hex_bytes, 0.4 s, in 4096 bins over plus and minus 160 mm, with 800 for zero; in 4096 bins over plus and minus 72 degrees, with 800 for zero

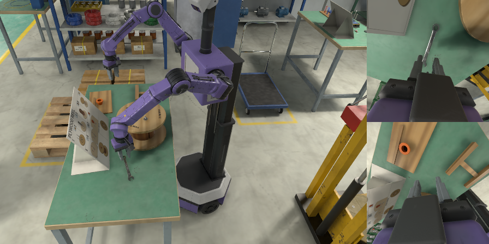R -411 902 1463, 0 100 0, 60 0 80, 40. L -263 1024 904, 0 100 0, 87 0 49, 28. Base. Camera 1981, 2 66 75, 100 -3 0

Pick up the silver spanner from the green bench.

8008008008008008009227E97F69267FD7F483FB2E800800800
